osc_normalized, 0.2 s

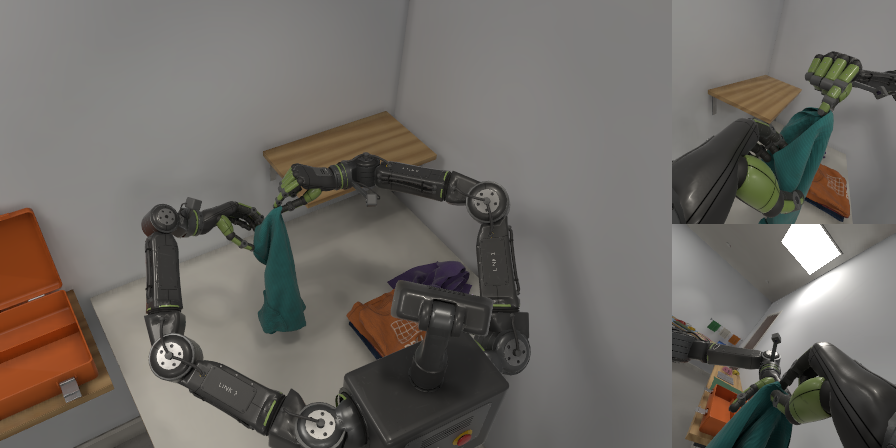R 506 91 473, 6 81 -59, 5 59 81, 0, tips 19 40 123, 16 56 125, 6 45 62, -10 43 56, -22 42 51. L 516 152 399, -53 -62 -58, -71 69 -10, 55, tips 15 -12 125, 21 -82 125, 4 -82 125, -13 -80 122, -28 -82 109. Base. Camera -451 496 1429, 62 -36 -70, -46 -89 5

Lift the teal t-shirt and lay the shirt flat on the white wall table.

[0.000, 0.000, 0.000, 0.000, 0.000, 0.000, 1.00, 0.000, 0.000, 0.000, 0.000, 0.000, 0.000, 0.000, 0.000, 0.000, 0.000, 0.000, 0.000, 0.000, 0.000, 0.000, 0.026, 0.016, 0.018, 0.000, 0.000, 0.000, 0.04, 0.000, -0.007, 0.000, 0.000, 0.016, 0.000, 0.000, 0.016, 0.000, 0.000, 0.000, 0.000, 0.000, 0.000, 0.000, 0.000, 0.000, 0.000]
